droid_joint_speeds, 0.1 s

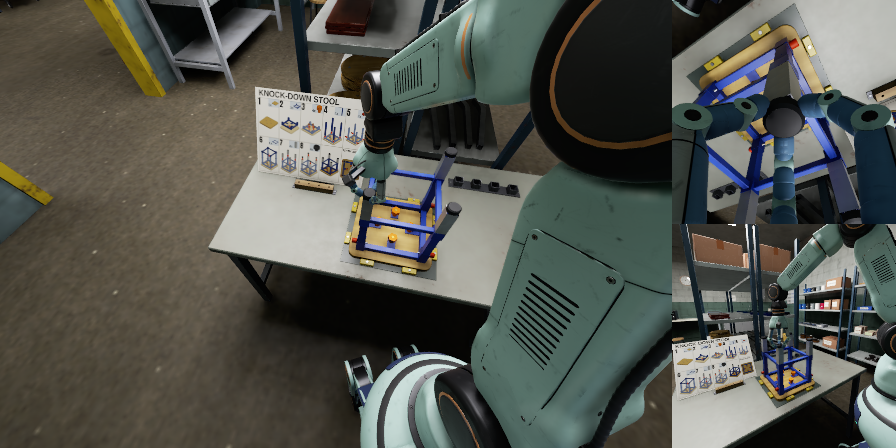R joints -3 10 109 0 53 -3, 419 27 303, -1 1 -100, 100 10 -1, 26, tips 0 -21 145, 18 10 145, -18 10 142. Torso joints 267. Base. Camera 40 195 783, 54 -12 -84, -21 -98 0

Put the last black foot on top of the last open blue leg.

[0.00, -0.04, -0.01, 0.00, 0.04, 0.00, 0.80, 0.000, -0.023, 0.000, 0.022, 0.014, -0.008, -0.026, 0.013, -0.005, 0.001, 0.000, 0.000, 0.00]
